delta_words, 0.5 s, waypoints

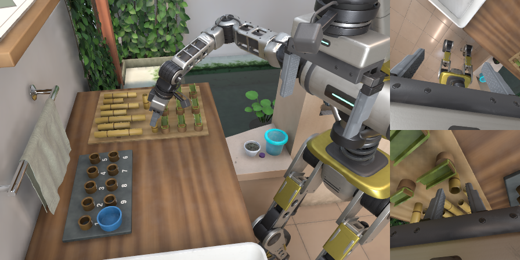R -154 681 890, -33 94 8, -22 0 -97, 40. L 176 268 374, 0 100 0, -53 0 85, 110. Base. Camera 748, -1 64 77, 100 2 0

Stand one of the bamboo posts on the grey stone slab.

R left 5 down 16 away 1 tipnear 1 L right 0 B500500500
